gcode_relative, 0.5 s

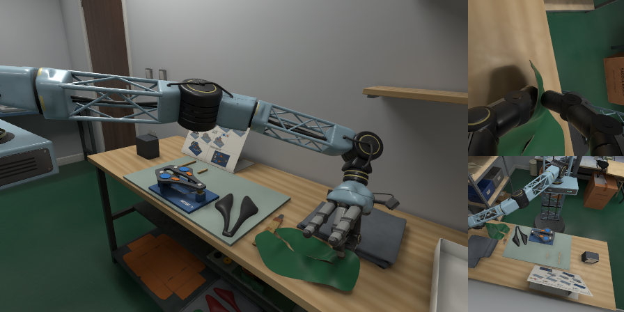R 510 -709 96, -64 -9 -77, -74 36 57, 0, tips 0 -18 177, 30 124 158, 0 4 173, -30 125 157. Base. Camera -36 -726 514, 79 50 -36, 55 -84 4

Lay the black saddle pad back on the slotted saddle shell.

G91 G1 X-9.8 Y-6.0 Z-19.9 A-1.7 B1.4 C1.1 S0.0
